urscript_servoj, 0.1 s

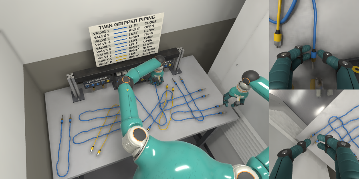R joints 135 69 -92 99 114 -91 -33, 498 -187 208, -1 -3 -100, 1 100 -3, 15, tips 0 -17 146, 12 15 146, -12 15 146. L joints 100 57 -74 65 91 -85 -35, 631 278 17, 0 0 -100, -43 90 0, 16, tips 0 17 144, 12 -16 146, -12 -16 146. Torso joints 405. Base. Camera -222 146 1128, 55 19 -82, 35 -94 2
servoj([2.3500, 1.2103, -1.6085, 1.7287, 1.9906, -1.5878, -0.5777]) # right
rq_move(225) # right
set_thumb([0.000, -0.017, 0.146]) # right
set_index([0.012, 0.015, 0.146]) # right
set_middle([-0.012, 0.015, 0.146]) # right
servoj([1.7441, 1.0033, -1.2921, 1.1375, 1.5967, -1.4823, -0.6071]) # left
rq_move(223) # left
set_thumb([0.000, 0.017, 0.144]) # left
set_index([0.012, -0.016, 0.146]) # left
set_middle([-0.012, -0.016, 0.146]) # left
set_torso([0.405])
set_base([0.000, 0.000, 0.0000])

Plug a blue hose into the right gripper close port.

servoj([2.3509, 1.2090, -1.6081, 1.7262, 1.9911, -1.5890, -0.5782]) # right
servoj([1.7438, 1.0017, -1.3069, 1.1341, 1.6023, -1.4669, -0.6090]) # left
rq_move(232) # left
set_thumb([0.000, 0.013, 0.143]) # left
set_index([0.012, -0.013, 0.145]) # left
set_middle([-0.012, -0.013, 0.145]) # left
set_base([0.000, 0.000, 0.0002])
